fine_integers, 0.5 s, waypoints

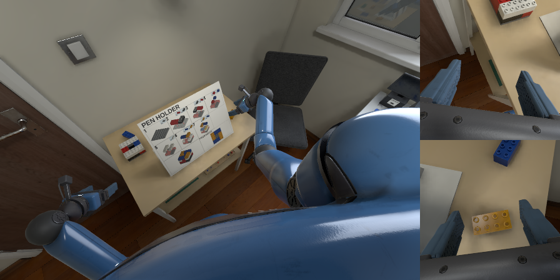R 663 -402 60, 54 38 -75, 63 -77 6, 80. L 411 294 136, 62 -16 -77, -24 -97 0, 80. Base. Camera 95 -26 748, 50 -20 -84, -37 -93 0
66344,-40163,6002,-26045,-9656,-10176,8025,41069,29428,13551,28535,-3541,10385,8036,0,0,0

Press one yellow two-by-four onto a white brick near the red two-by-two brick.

66380,-40009,5403,-26066,-9939,-8732,8025,41055,29437,13579,28533,-3541,10384,8036,-1,-4,-1
